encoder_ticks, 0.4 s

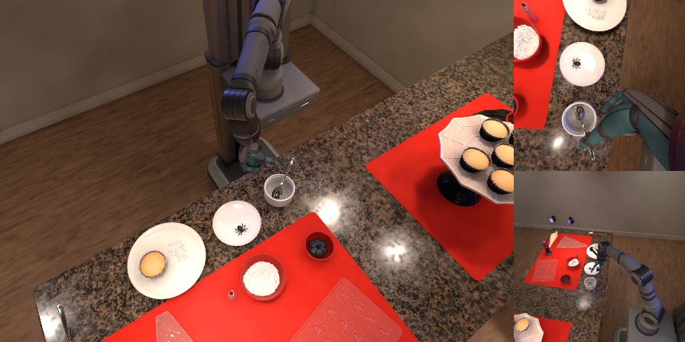R joints 28 21 -19 84 19 76 78, 436 -251 138, 49 57 -66, -39 -53 -75, 31, tips 13 9 107, 13 68 91, 5 36 63. Torso joints 539. Camera 786 -526 821, -44 30 -85, 55 84 2
2371,2288,1836,3002,2266,2916,2936,31,13,9,107,13,68,91,5,36,63,539

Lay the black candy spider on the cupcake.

2319,2334,1821,2932,2119,2826,2890,31,13,9,91,13,67,91,5,36,63,539
